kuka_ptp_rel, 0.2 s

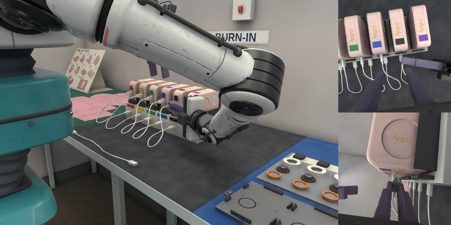R joints 62 35 -103 77 -145 -39 -60, 536 24 116, 31 95 1, -1 1 -100, 12. L joints 110 20 -103 91 -81 80 -112, 511 61 230, 18 0 -98, -1 -100 0, 50. Torso joints 387. Base. Camera -84 -599 349, 67 69 -28, 72 -70 0

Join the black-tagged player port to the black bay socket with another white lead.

R: PTP_REL {A1 0.12, A2 -0.24, A3 0.05, A4 -0.22, A5 -0.06, A6 0.09, A7 0.22}
R: GRIP(0.0)
L: PTP_REL {A1 0.36, A2 0.28, A3 0.07, A4 0.26, A5 0.29, A6 0.19, A7 -0.06}
